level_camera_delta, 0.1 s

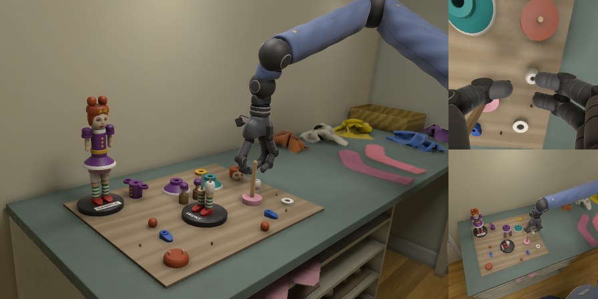R 118 420 1144, -1 100 0, 70 1 71, 26, tips 0 -25 159, 15 24 160, -15 24 160. Camera 488, 2 30 95, 100 -6 0

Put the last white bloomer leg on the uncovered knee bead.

R512514509500499500500t500499500i500500500m500500500
